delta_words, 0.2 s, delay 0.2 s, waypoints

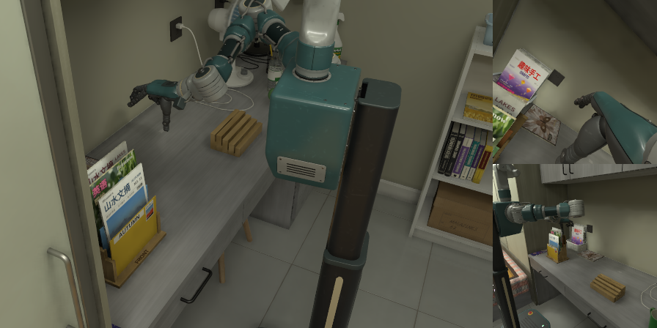R -227 711 1204, -39 91 17, -83 -42 37, 96, tips 15 -12 123, 24 105 125, 7 106 125, -10 40 66, -21 39 59. Base. Camera 1808, 3 58 81, 100 -6 0

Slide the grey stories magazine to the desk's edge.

R left 1 down 1t500500500i500502500m500499500r500500500l500500500 B611500500
